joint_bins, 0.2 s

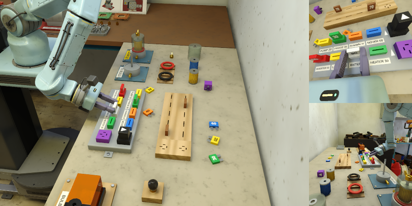R joints 18 59 -42 129 -13 -111 -119, 472 -294 54, 90 2 -43, 2 -100 0, 32. Torso joints 506. Camera 709 -975 620, -11 79 -61, 99 14 0

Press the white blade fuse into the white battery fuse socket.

128 128 128 127 128 128 128 137 128
